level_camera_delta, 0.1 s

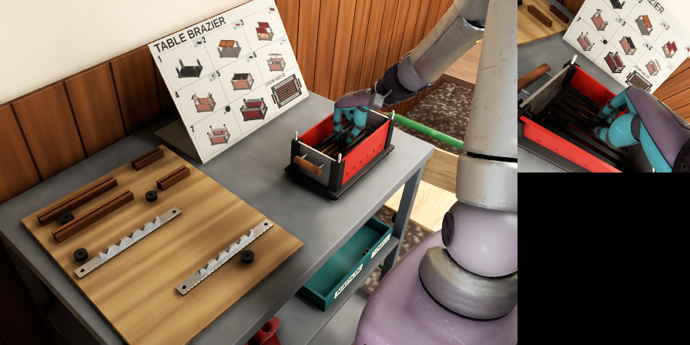R 199 655 890, -7 100 0, -77 -5 64, 7, tips 15 37 125, 21 59 127, 4 59 127, -10 40 66, -22 39 59. Base. Camera 738, 0 65 76, 100 0 0

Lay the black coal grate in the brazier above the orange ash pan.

R500500500500500500501t500498500i499502500m500502500r500500500l500500500
